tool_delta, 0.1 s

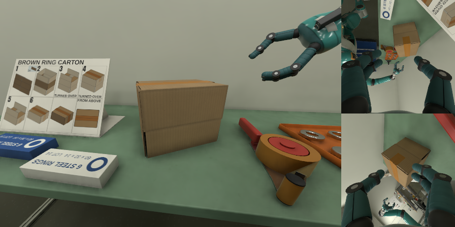R 260 -9 355, -72 58 38, 22 72 -66, 59, tips 0 -39 145, 12 38 146, -12 37 147. L -285 -124 214, 65 73 19, -14 -13 98, 71, tips 0 45 146, 12 -43 146, -12 -43 146. Base. Head -8 22. Camera 233, 0 37 93, 100 0 0

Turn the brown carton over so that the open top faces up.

R504501500500500500501t500499500i500500500m500500500 L498502502500500500501t500500500i500500500m500500500 B512477534
